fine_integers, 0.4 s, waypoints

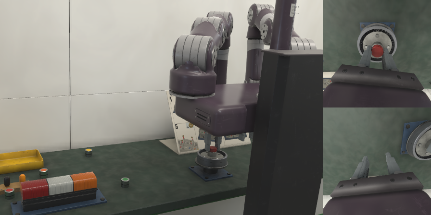R 341 -278 133, 0 0 -100, -7 100 0, 49. L 333 -100 110, -1 -1 -100, 19 98 -1, 33. Base. Camera -811 741 638, 85 -45 -26, -45 -89 6
34064,-27768,13253,1158,-31378,-37,4931,33344,-10031,11038,-2930,-31143,124,3288,0,0,0

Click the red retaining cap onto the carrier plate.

34200,-27887,13196,1160,-31373,-34,4931,33391,-10163,11237,-2912,-31134,158,2245,-9,1,-1
